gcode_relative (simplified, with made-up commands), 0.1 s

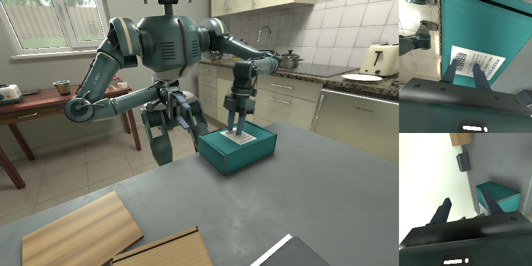R 381 -131 962, 97 -1 -26, -26 0 -97, 70. L 448 30 893, 2 -17 -99, 100 -2 3, 38. Base. Camera 896 -382 1203, -76 45 -47, 52 85 -4

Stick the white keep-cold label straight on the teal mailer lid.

T2 G91 G1 X-0.5 Y9.2 Z19.2 A0.0 B0.0 C0.0 S69.6
